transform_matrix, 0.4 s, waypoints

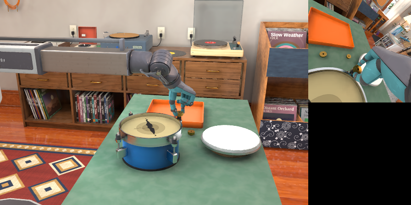R 818 -297 142, -1 -1 -100, 89 46 -2, 5, tips 15 28 122, 15 64 123, 7 32 71, -8 28 65, -17 31 56. Base. Camera 443 -1351 592, 24 91 -35, 97 -25 0
matrix: -0.456 0.890 -0.013 0.818 0.890 0.456 -0.009 -0.297 -0.002 -0.016 -1.000 0.142; gripper: 0.005; thumb: 0.015 0.028 0.122; index: 0.015 0.064 0.123; middle: 0.007 0.032 0.071; ring: -0.008 0.028 0.065; little: -0.017 0.031 0.056
base: 0.000 0.000 0.000

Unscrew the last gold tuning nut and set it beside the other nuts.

matrix: -0.695 0.719 -0.005 0.819 0.719 0.695 0.003 -0.296 0.006 -0.001 -1.000 0.145; gripper: 0.000; thumb: 0.016 0.042 0.118; index: 0.017 0.052 0.120; middle: 0.007 0.032 0.070; ring: -0.008 0.028 0.063; little: -0.016 0.031 0.057
